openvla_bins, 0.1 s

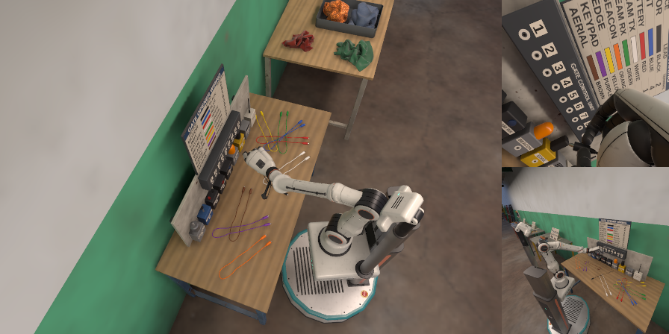R 16 -48 1810, -5 -24 97, -78 -59 -19, 0, tips 25 51 155, 26 79 157, 9 64 89, -14 61 80, -31 59 73. Base. Camera 1819, -5 -50 -87

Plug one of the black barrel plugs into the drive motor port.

128 124 120 135 127 145 0 128 128 128 128 128 128 128 128 128 128 128 128 128 128 128 128 128 128
